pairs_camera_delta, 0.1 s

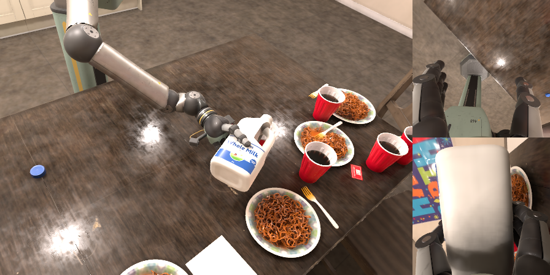R 101 46 854, 61 65 -45, -5 60 80, 84, tips 0 -56 145, 23 46 147, 0 46 147, -23 46 147. L 29 -620 1091, -10 67 74, -13 73 -68, 126, tips 0 76 145, 23 -74 147, 0 -74 147, -23 -74 147. Camera 805, 10 -67 -73

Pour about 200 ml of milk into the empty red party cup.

R: position x=+1 y=-6 z=-5 rotation rx=-2.8 ry=-1.5 rz=+1.0 grip=-15 thumb thumb_x=+0 thumb_y=+44 thumb_z=-6 index index_x=+0 index_y=-25 index_z=-3 middle middle_x=+0 middle_y=-25 middle_z=-3 ring ring_x=+0 ring_y=-26 ring_z=-3 | L: position x=+0 y=-1 z=+0 rotation rx=-0.1 ry=+0.0 rz=-0.1
